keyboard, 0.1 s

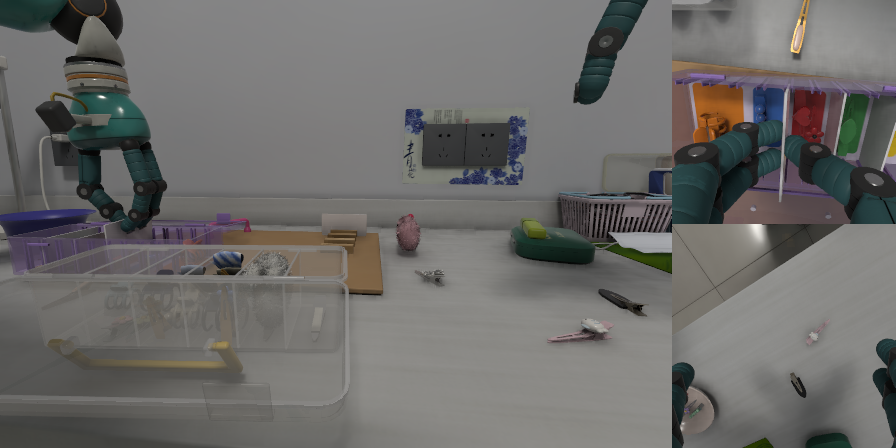R 226 -58 179, 0 100 0, -82 0 57, 126, tips 0 -75 146, 12 74 147, -12 74 147. L -263 64 401, 7 100 4, -100 7 7, 0, tips 0 8 145, 12 -7 146, -12 -7 146. Base. Head 34 10. Camera 884, 0 17 99, 100 0 0

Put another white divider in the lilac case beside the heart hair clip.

L> f5 w1 k1
